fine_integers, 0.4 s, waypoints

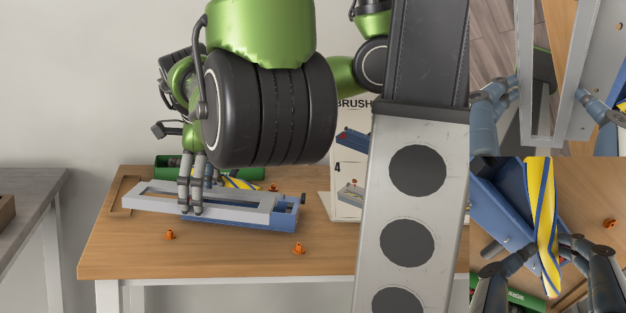R 304 -252 100, 2 3 -100, 32 95 3, 27, tips 0 -22 144, 12 22 147, -12 22 146. L 239 -14 149, 0 0 -100, 21 -98 0, 77, tips 0 47 145, 12 -47 147, -12 -47 147. Base. Camera -152 713 474, 39 -87 -29, -91 -42 3
30373,-25218,10029,5098,30834,450,2737,0,-2230,14438,1151,2208,14653,-1152,2227,14645,23950,-1441,14930,-31221,-3354,10,7657,0,4667,14497,1152,-4701,14670,-1151,-4699,14670,0,0,0

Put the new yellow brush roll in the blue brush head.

26453,-25370,9211,-3095,31266,33,1273,0,218,13390,1152,179,13879,-1152,202,13874,23877,-1444,14982,-31216,-3355,-2,6215,0,1736,13929,1151,-2290,14375,-1152,-2287,14375,-17,2,3
